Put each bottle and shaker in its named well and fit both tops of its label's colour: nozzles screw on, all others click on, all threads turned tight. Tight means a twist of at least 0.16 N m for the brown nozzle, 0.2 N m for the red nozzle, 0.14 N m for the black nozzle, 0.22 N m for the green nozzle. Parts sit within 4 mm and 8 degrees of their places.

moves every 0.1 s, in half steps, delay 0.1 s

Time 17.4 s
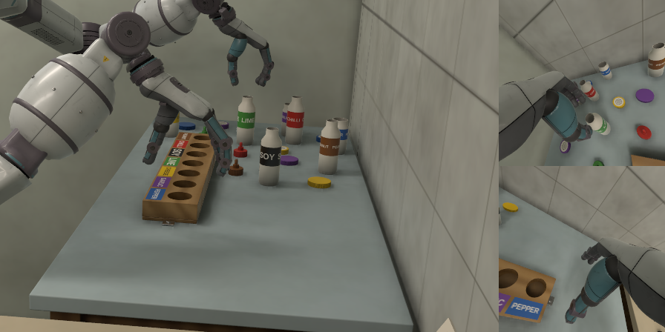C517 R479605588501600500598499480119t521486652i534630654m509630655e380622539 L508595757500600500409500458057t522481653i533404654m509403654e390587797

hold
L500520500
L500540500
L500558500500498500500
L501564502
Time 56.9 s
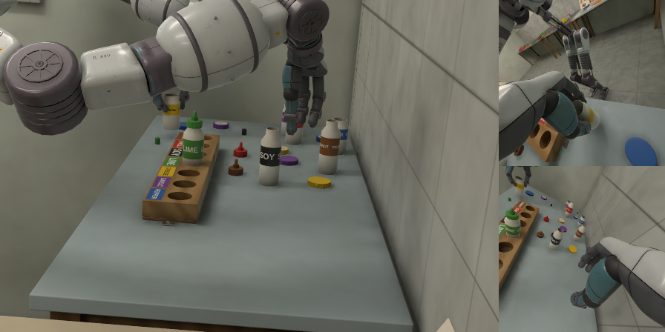C517 R532587607500600500542500591064t522516654i534600655m509600655e425566544 L457616761501600500576499565040t522472653i533411655m509412654e381534814

L515456404500462500500
L515456400500460500500
L515456400498460501500
L515456400498462501500
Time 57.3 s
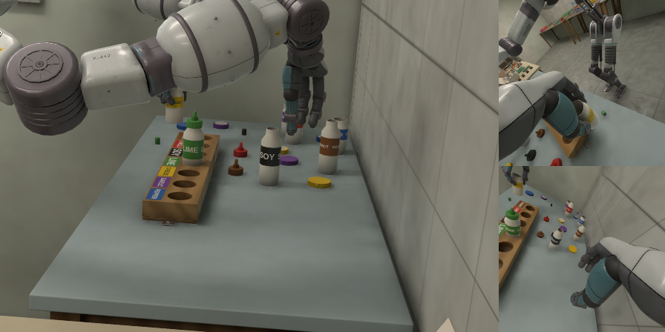C517 R532587607500600500542500591064t522516654i534600655m509600655e425566544 L460606741501600502555498583040t521472653i533411655m509412654e383534813

Re502500499 L515456400497462499500e520488492
L515456400497460499500
L517452394497458499500
L517452394497460499500
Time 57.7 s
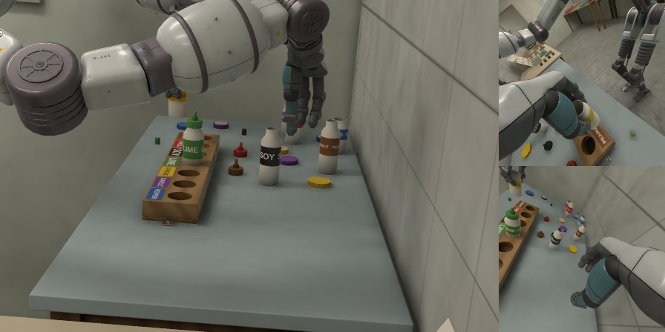C517 R532587607500600500542500591064t522516654i534600655m509600655e425566544 L464597720500600502530498595040t521472653i533411655m509412654e388532812

L515458400497460499500
L515456400499460498500e540480481
L515456400499460498500e543474478
L517454399497460499500e547472473
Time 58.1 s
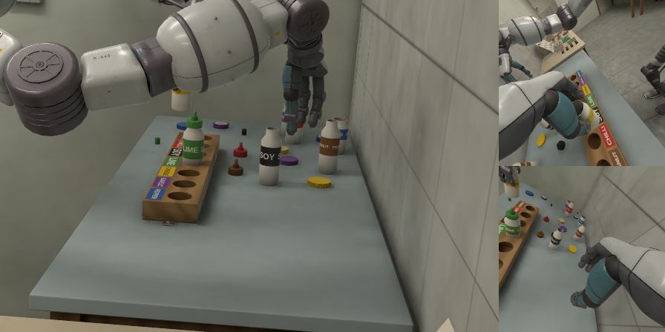C517 R532587607500600500542500591064t522516654i534600655m509600655e425566544 L468587699500600502501498600040t521472653i533411655m509412654e396529808

L517456399497462499500
L516460397499462498500
L515466395499462498500
L516478392499462498500e570462443
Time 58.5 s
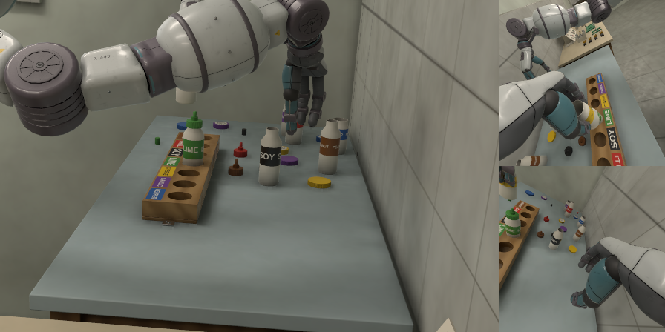C517 R532587607500600500542500591064t522516654i534600655m509600655e426566544 L472578678499600502473498596040t521472653i533411655m509412654e408523801

L518496391499464498500e574460434
L517522403498464496500e568470435
L512552419499464498500
L510578441499466498500
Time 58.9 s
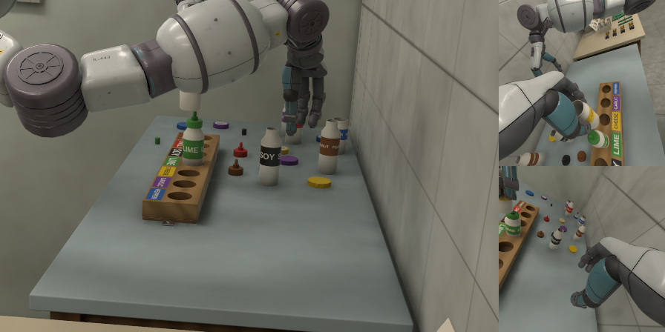C517 R532587607500600500542500591064t522516654i534600655m509600655e426567544 L476580657499600501448499585040t521472653i533411655m509412654e424515788

L506598461499468498500
L504606482499474498500
L501600493499482498500e520546483
L500582500e512532489
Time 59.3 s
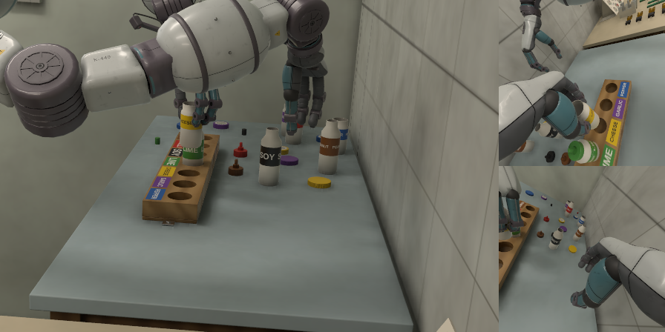C517 R532587607500600500542500591064t522516654i534600655m509600655e426567544 L477599649499600501431499573040t521472653i533411655m509412654e434521779

L500558500
L498534501
hold
hold
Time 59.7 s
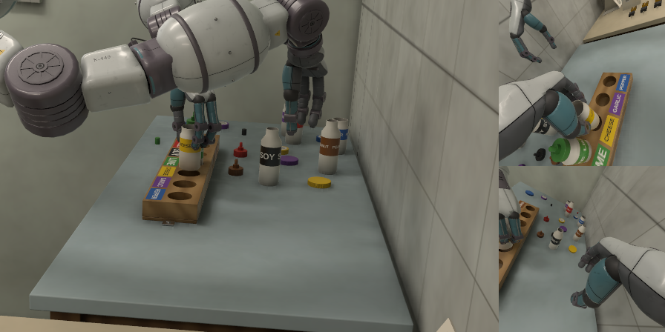C517 R532587607500600500542500591064t522516654i534600655m509600655e426567544 L477610649499600500430499571040t521472653i533411655m509412654e436526777

hold
L499508503497500499500
L500518504495500498500
L500524504
L501526502
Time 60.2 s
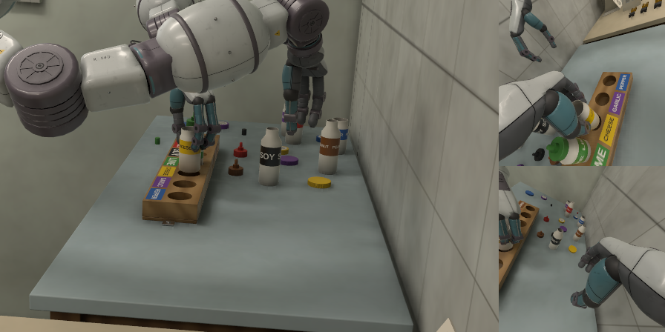C517 R532587607500600500542500591064t522516654i534600655m509600655e426567544 L477611649500600499430501571040t521472653i533411655m509412654e435528778

L500528500
L499532498
L500528500t499487497m500505499
L500522500t500490498i500505499m500504499
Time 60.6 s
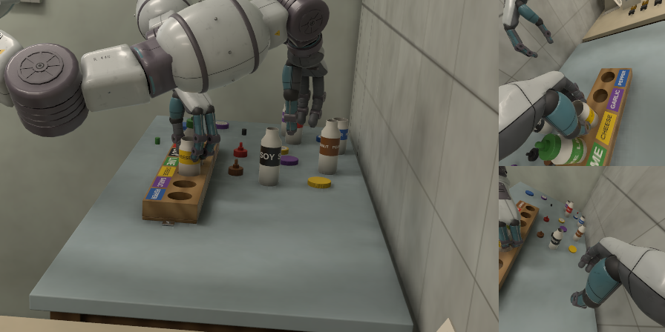C517 R532587607500600500542500591064t522516654i534600655m509600655e426567544 L477617649500600498430502571040t521472653i533411655m509412654e435532778

L500516500t500497500i500502500m500501500e503502496
L500510500t501500500i500499500m500500499
L500504500t501501500
Li500499500m500499500
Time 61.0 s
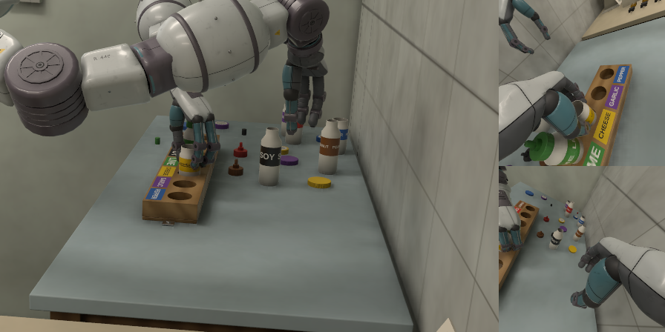C517 R532586607500600500542500591064t522516654i534600655m509600655e425566544 L477621650500600498430502571042t521473653i534411655m509411654e436533778

Lt500501500i500499500m500499500
Lt500503500i500497500m500497500
Lt500504500i499495500m500495500
Li500497500m500497500
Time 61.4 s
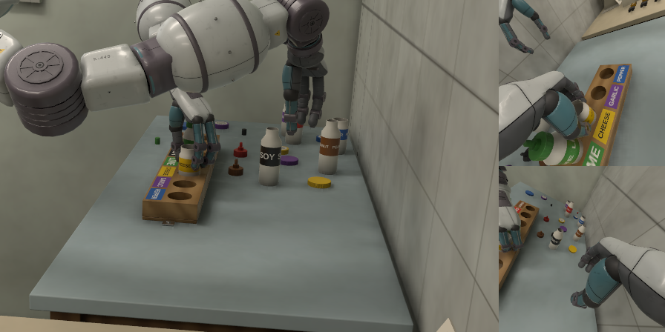C517 R532587607500600500542500591064t522516654i534600655m509600655e425566544 L477621650500600498430502571046t521475653i534408655m509409654e436533778

Lt500501500i500501500m500500501
L500488500t500503500i500498500m500498500
L500468500i500498500
L500440500m500497500
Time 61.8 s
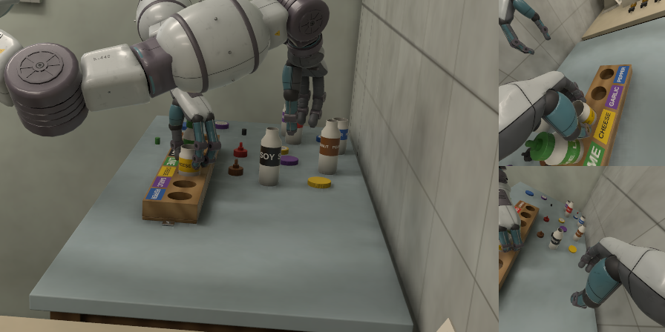C517 R532587607500600500542500591064t522516654i534600655m509600655e425566544 L477620650500600498430502571052t521478653i533406655m509406654e436533778

L501418502500498500500e491454509
L507406510
L514402522500496500500
L525412539501496502500
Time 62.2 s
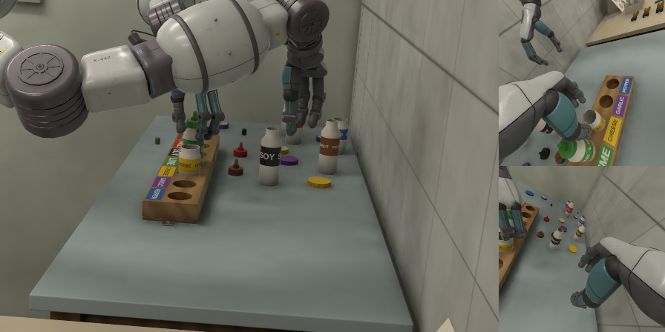C517 R532587607500600500542500591064t522516654i534600655m509600655e426567544 L478602651501600498429502570055t521480653i534404655m509404654e433525780

L536432556501496502500e462470536
L547458573500496500500
L555482584502496499500
L558506589502496499500
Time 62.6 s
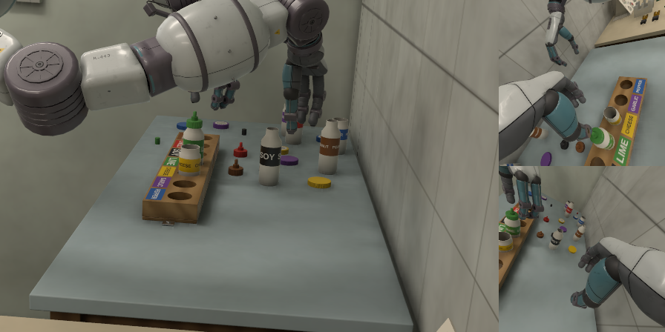C517 R532586607500600500542500591064t522516654i534600655m509600655e425566544 L486589664501600498427502568055t521480653i534404655m509404654e425519788

L559518587500496500500e460514536
L556528586500496500500e466514529
L556534586502496499500e472516524
L556538586502496499500e472518524
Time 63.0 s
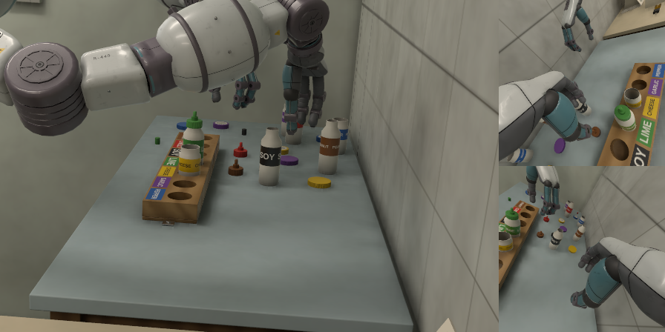C517 R532587607500600500542500591064t522516654i534600655m509600655e425566544 L497594683501600498425502566055t521480653i534404655m509404654e416522796

L555536584499496498500e476516519
L555534584499494498500e479512516
L553538585502494499500e484516513
L558530585e490512507
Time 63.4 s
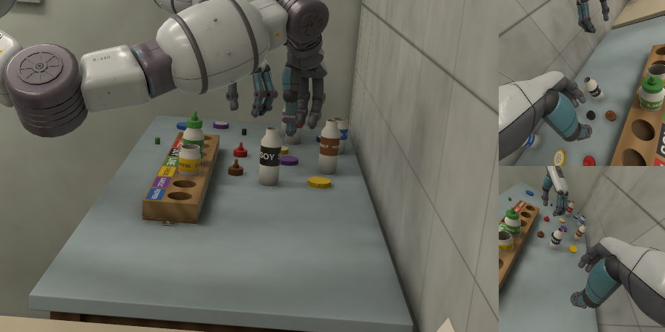C517 R532587607500600500542500591064t522516654i534600655m509600655e425567544 L509601702501600498423502564055t521480653i534404655m509404654e411526800

L553538585502496499500e492514506
L555534584501494497500e496510502
L555536584
L554540582502496499500
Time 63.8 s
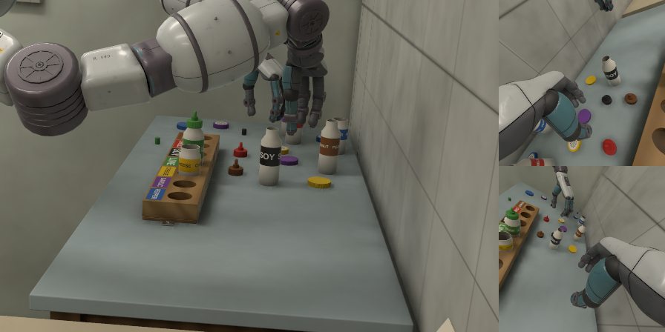C517 R532586607500600500542500591064t522516654i534600655m509600655e425566544 L520608720502600499421502561055t521480653i534404655m509404654e409529801

L552552581500494500500
L548558570
L537566558501496497500e517514489
L524564537
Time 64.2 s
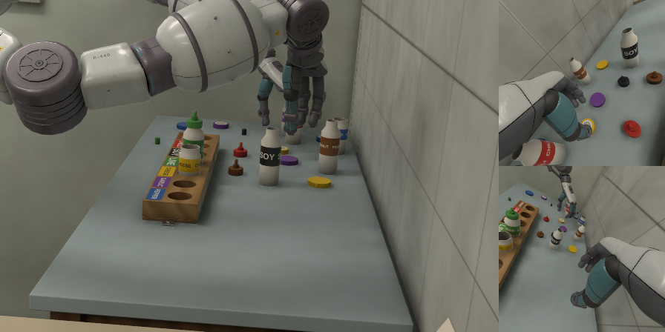C517 R532587607500600500542500591064t522516654i534600655m509600655e425566544 L530620736501600498419502559055t521480653i534404655m509404654e411533800

L513552520502496499500
L505532506502498499500
hold
hold
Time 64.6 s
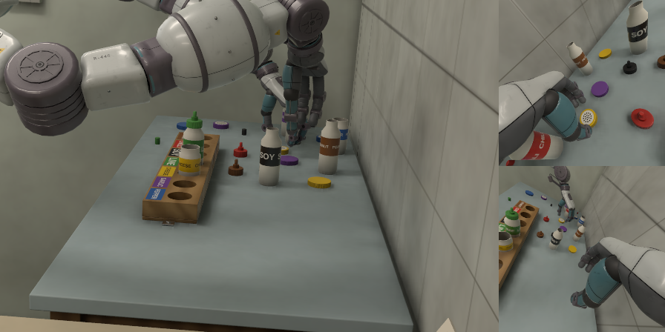C517 R532587607500600500542500591064t522516654i534600655m509600655e425566544 L533630740502600499418502558055t521480653i534404655m509404654e414535798

L498500501
hold
hold
L500516500
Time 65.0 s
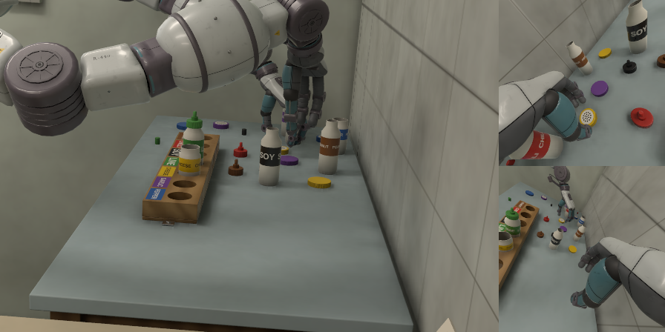C517 R532587607500600500542500591064t522516654i534600655m509600655e425566544 L533630740502600499418502558055t521480653i534404655m509404654e414536798

L500528500499500498500
L500532500
L502522499
L499512498
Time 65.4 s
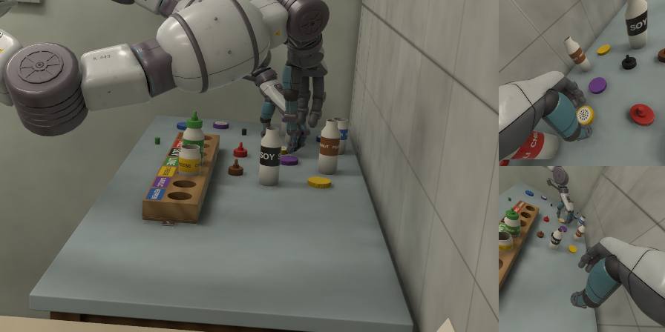C517 R532587607500600500542500591064t522516654i534600655m509600655e425566544 L533635740503600499418503558055t521480653i534404655m509404654e415537797

hold
hold
L500502500t501498500i500502500m500502500
Lt501494500i500506500m500505500
Lt501491500i500509500m500508500
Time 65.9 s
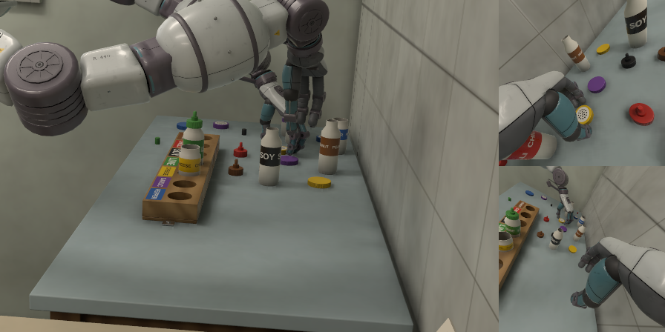C517 R532587607500600500542500591064t522516654i534600655m509600655e425566544 L533635740503600499418503558054t521479653i534405655m509405654e415538797

Lt500489500i500507500m500510500
Lt500495500i500506500m500505500
Lt500501500i500502500m501500500
Lt500497499i500503499m500501499
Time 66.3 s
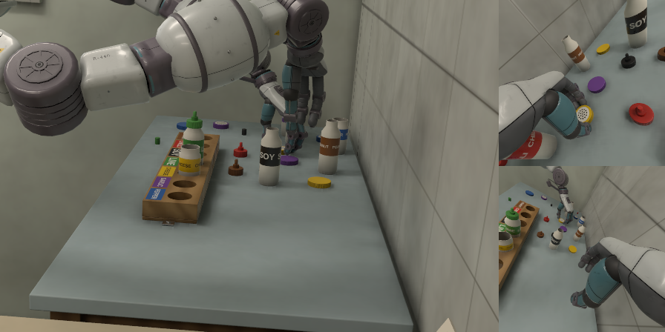C517 R532587607500600500542500591064t522516654i534600655m509600655e425566544 L533635740502600499418502558042t521474654i534412655m509412655e415538797

Lt501492499i499504499m500503499
L500500500t501488498i499505498m500505498
L499484498i499505499m500504499
L494466489i500506499m500505499
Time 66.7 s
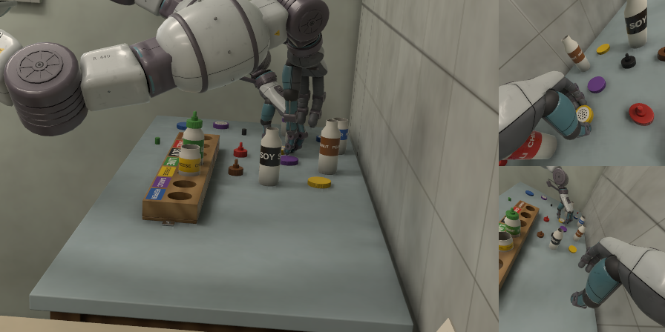C517 R532587607500600500542500591064t522516654i534600655m509600655e425566544 L533635740502600499418502558041t521474653i533413654m509413654e415538797

L482454469499500503500t501489498
L466450448e492470506
L456448428e492468506
L449452420499500503500
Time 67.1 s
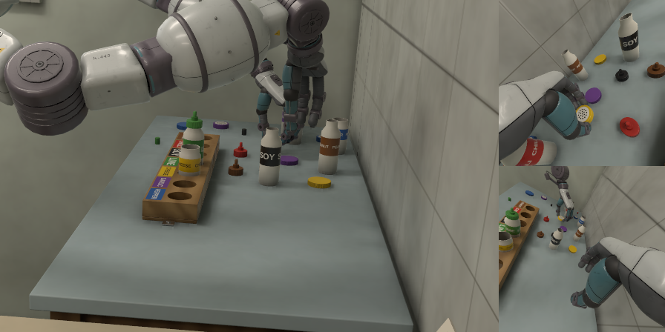C517 R532587607500600500542500591064t522516654i534600655m509600655e425566544 L528625732502600499418502558041t521473653i534413655m509413655e413534798

L446458418500500504500
L450454418500500504500
L449452416
L448454417500502504500e510482493
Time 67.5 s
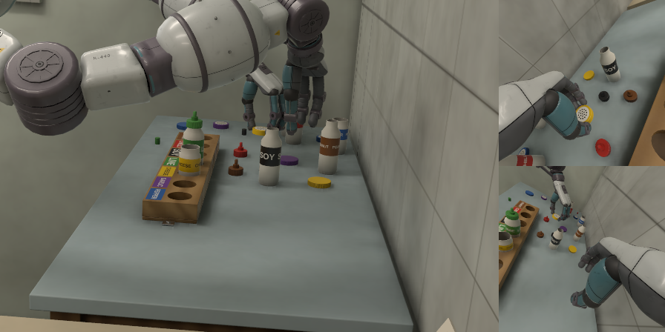C517 R532587607500600500542500591064t522516654i534600655m509600655e425566544 L517616714500600499418500557041t521473653i534413655m509413655e411530799

L448454417500502504500e511478492
L448454417500500504500e516482487
L449454416498500505500e518482486
L449454416e525480478
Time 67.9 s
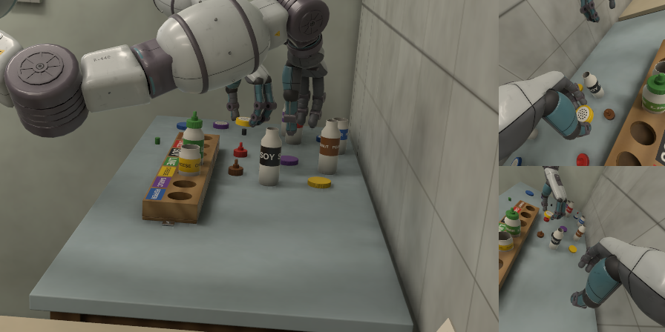C517 R532587607500600500542500591064t522516654i534600655m509600655e426567544 L508607698498600499418499558041t521473653i534413655m509413655e413526798

L448456419500500504500e526480477
L448452417e529478474
L445458416500500504500e531478473
L447460415e537476463
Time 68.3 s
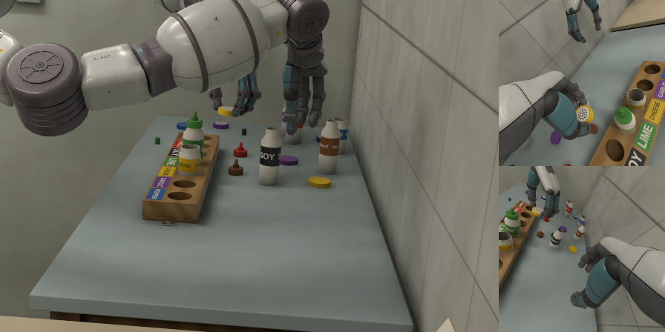C517 R532587607500600500542500591064t522516654i534600655m509600655e426566544 L495596678495600499418497557041t521473653i534413655m509413655e419522793

L447468412500500504500e540476461
L446484413e545480452
L449510420500502504500e545490452
Re501500502 L457530430e543502453
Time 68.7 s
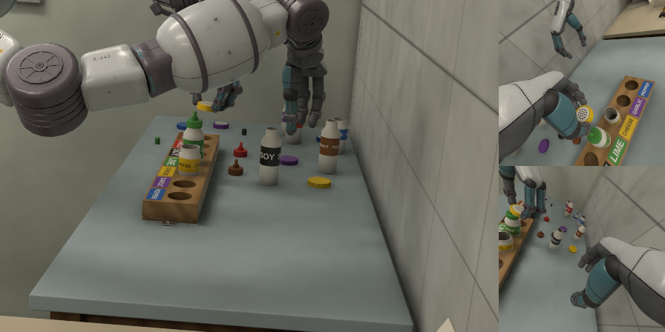C517 R532587607500600500542500591064t522516654i534600655m509600655e426567544 L484591660493600499418495557041t521473653i534413655m509413655e428517785

L469556449499500503500e536516461
Re497496495 L480570465t502489498e527528470
L489568483498500501500e519530484
L494556497499500503500e510528493
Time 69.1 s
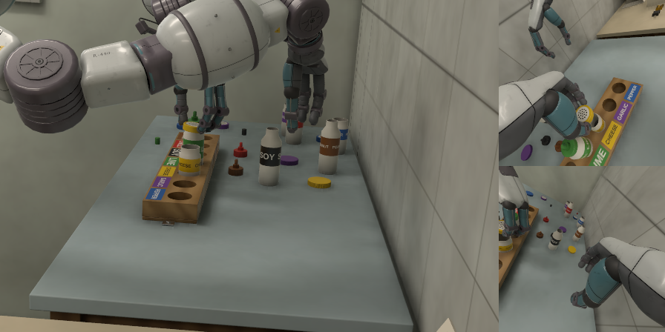C517 R532587607500600500542500591064t522516654i534600655m509600655e425565544 L478603649491600499418494558041t522473653i534413655m509413655e436519776

L502520499
hold
hold
hold
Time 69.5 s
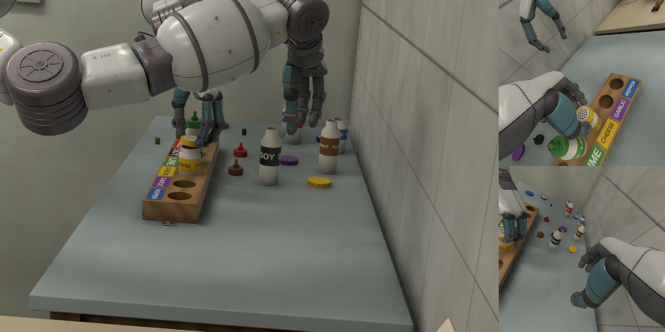C517 R532587607500600500542500591064t522516654i534600655m509600655e426566543 L478608649491600498419493558041t522473653i534413655m509413655e438523775

hold
hold
L500506500502500499500
L500510500
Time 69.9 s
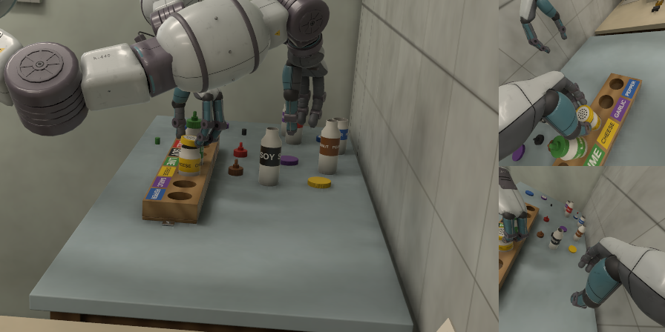C517 R532587607500600500542500591064t522516654i534600655m509600655e425566543 L478608649491600499419493558041t522473653i534413655m509413655e437523775

L498514501502500499500
L496512500
L493512499500502491500
L496508500501502484500t501492499i499505499m500504499
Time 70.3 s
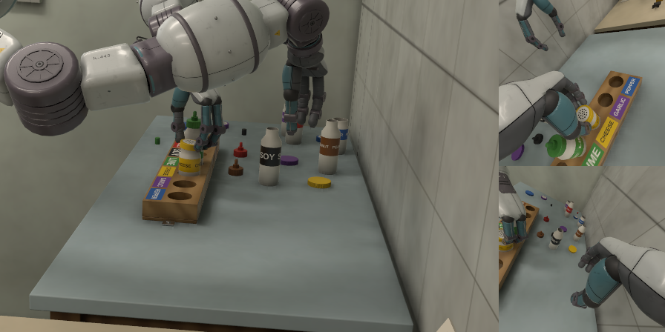C517 R532587607500600500542500591064t522516654i534600655m509600655e425566543 L478611649492600500419494558041t522473653i534413655m509413655e438524774

L496508500501500484500t500497500i500502500m500501500
L497506499500500487500t500501500i500499500m500499500
L498504501500500491500
Li500499500m500499500
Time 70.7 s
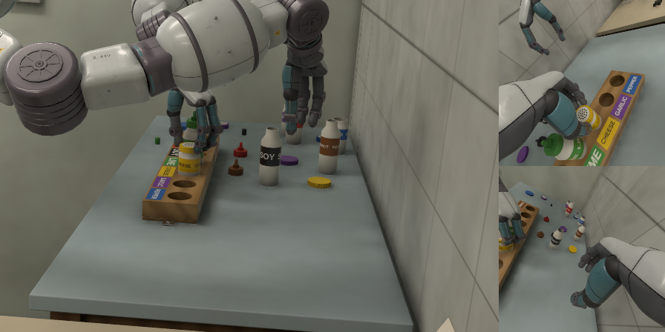C517 R532587607500600500542500591064t522516654i534600655m509600655e425566543 L477612649503600500419503558043t522475653i534412655m509412655e438527775

L500502500t500501500i500499500m500499500
Lt500503500i500497500m500496500
Lt500504500i500495500m500496500
Li500497500
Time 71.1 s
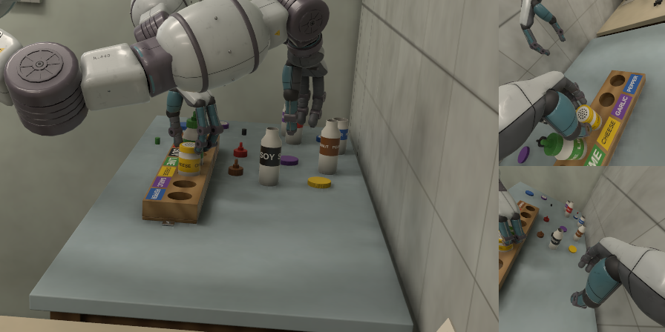C517 R532587607500600500542500591064t522516654i534600655m509600655e425566543 L477612649504600500419503558047t522477653i535410655m509409655e437528775

Lt500501500i500497500m500498500
L500488500t500501500i499498500m500497500
L500468500t500504500i499495500m500494500e496478502
L511452503t500505500i499494500m500494500e494468505
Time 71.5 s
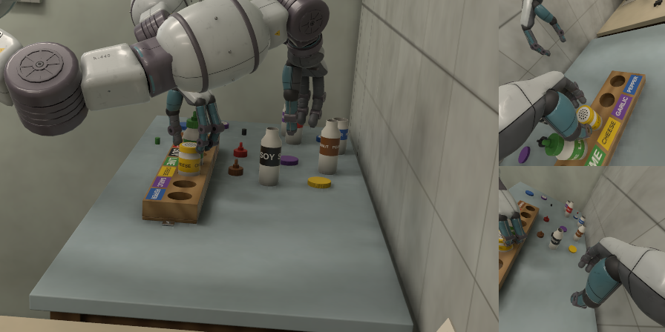C517 R532587607500600500542500591064t522516654i534600655m509600655e425566543 L478610649504600500419503558053t522479653i534406655m509406655e437527776

L527444508e489468510
L551450516i500498500e489476510
L583456525e489474510
L597480531499500503500e496486502
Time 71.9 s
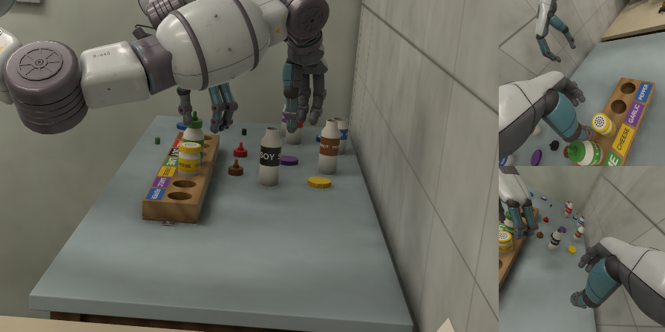C517 R532586607500600500542499591064t522516654i534600655m509600655e425565543 L485599652504600500419503558063t522483653i533401655m509401655e435521777

L609482531e499486498
L605492533
L607486532
L605496533e512500485
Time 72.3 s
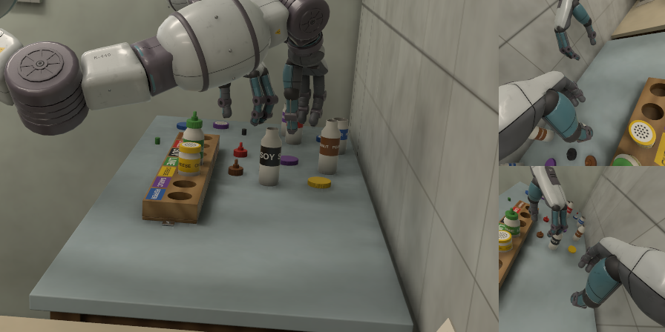C517 R532586607500600500542500591064t522516654i534600655m509600655e426566543 L508596659503600500419502558063t522484653i534401655m509401655e435518777

L607496532e515500481
L607502532499498498500e520504474
L605514533e523508470
L602528530
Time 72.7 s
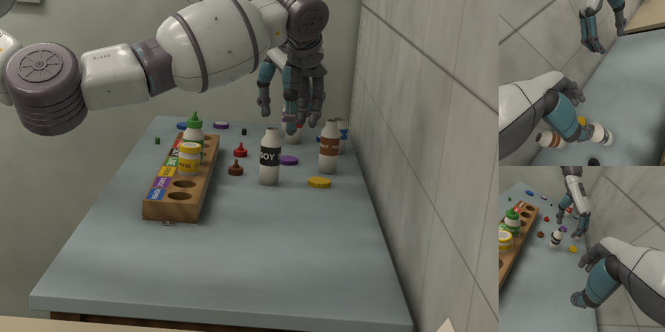C517 R532587607500600500542500591064t522516654i534600655m509600655e425566543 L530596667502600499418502558063t522484653i534401655m509401655e439519773

L592548529
L578570525
L564586519e526542464
L545598513
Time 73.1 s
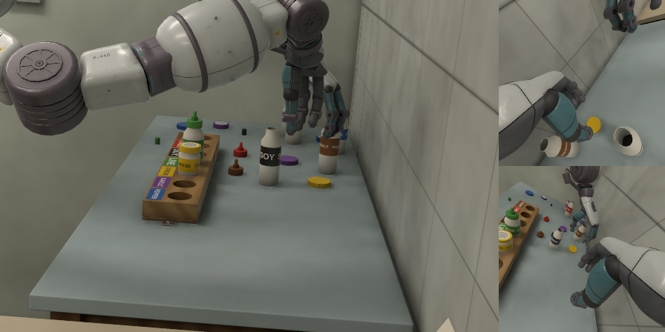C517 R532587607500600500542500591064t522516654i534600655m509600655e425566543 L548607673502600499418502558063t522484653i534401655m509401655e444525765

L527598508
L511588503
L503570501e508528485
L500544500500500500500
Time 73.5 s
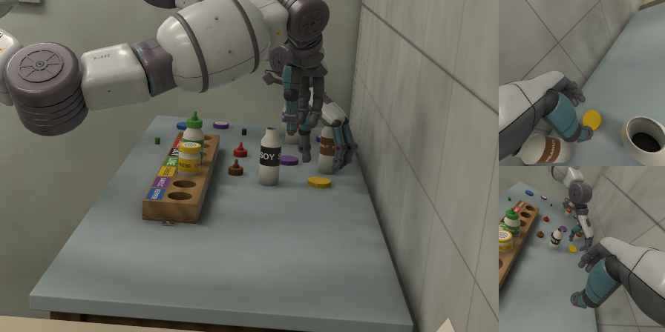C517 R532587607500600500542500591064t522516654i534600655m509600655e425566543 L554626675502600499418502558063t522484653i534401655m509401655e448535760

L499518498
hold
hold
hold
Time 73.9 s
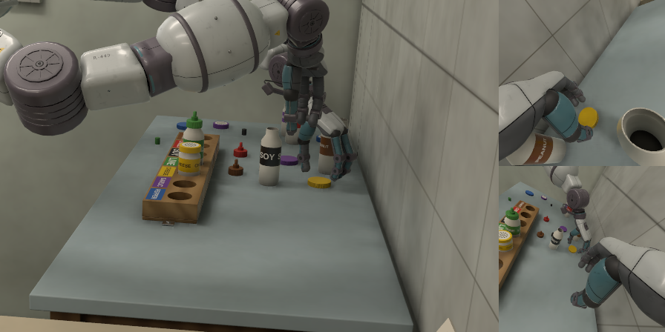C517 R532587607500600500542500591064t522516654i534600655m509600655e425566543 L554630674502600499418502558063t522484653i534401655m509401655e449537758

L498514501
L497526499499500498500
L497528499
L500520500
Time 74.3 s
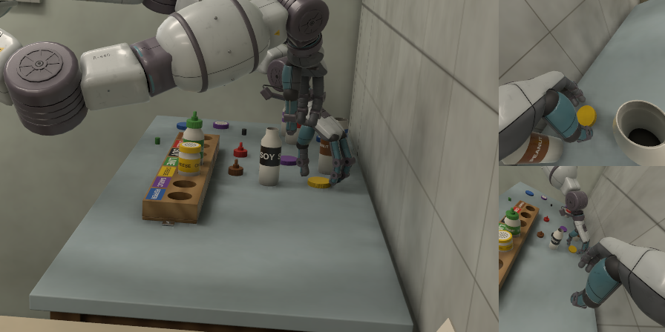C517 R532587607500600500542500591064t522516654i534600655m509600655e425566543 L553633674503600499418503558063t522484653i534401655m509401655e449538758

hold
hold
hold
Lt500496500i500504500m500504500
Lt500492500i500507500m500507500
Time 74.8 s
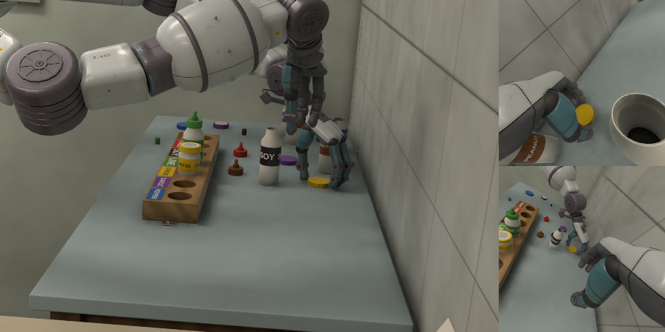C517 R532587607500600500542500591064t522516654i534600655m509600655e425566543 L553635674503600499418503558063t522484653i534401655m509401655e449540758

Lt500489500i500510500m500510500
Lt500490500i500506500m500506500
L500502500t500502500i500501500m500506500
Lt500498499i500502499m500501499
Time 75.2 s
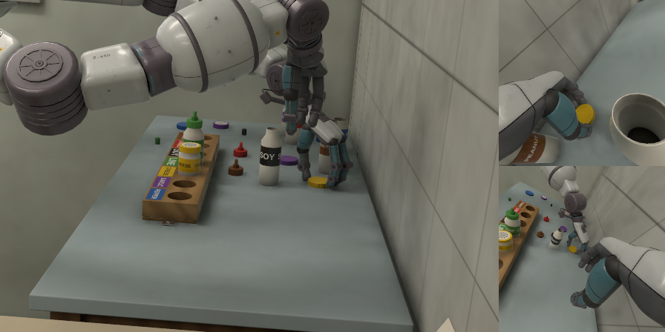C517 R532587607500600500542500591064t522516654i534600655m509600655e425566543 L553635674503600499418503558049t522477654i534408655m509408655e449540758

Lt500495499i500504499m500503499
Lt501489498i499505499m500503498
L500490500
L500470500i499505499m500504499
L500444500e497470511
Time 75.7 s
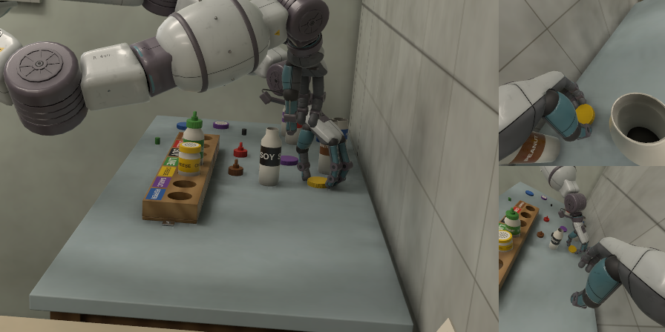C517 R532587607500600500542500591064t522516654i534600655m509600655e425566543 L553635674503600499418503558049t522477653i534409655m509409654e449539758

L497422499501500502500e495458512
L491404496e492452515
L480398492499500503500e485450524
L465404489500500504500
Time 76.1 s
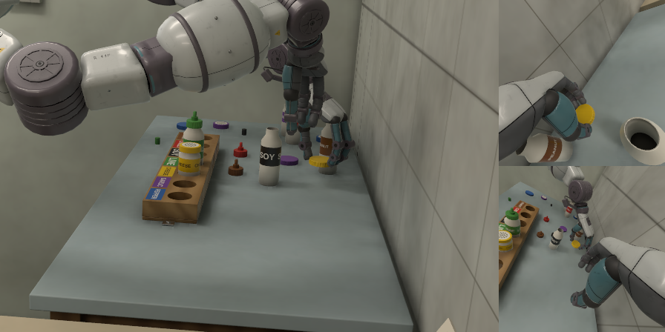C517 R532587607500600500542500591064t522516654i534600655m509600655e425566543 L553619674503600499418503558048t522477653i534409654m509409654e448531761

L449412484500500504500
L433428479500500504500
L416448474500500504500e477466530
L406468470500500504500e478470527
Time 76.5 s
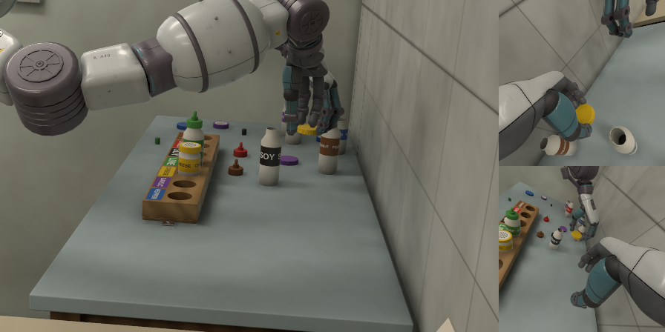C517 R532587607500600500542500591064t522516654i534600655m509600655e425566543 L542601671501600499418501558048t522477653i534409654m509409654e443523767

L400486469500500504500e478478527
L398500470501500506500e483490523
L397510468499502507500e488498515
L399512467e487500518
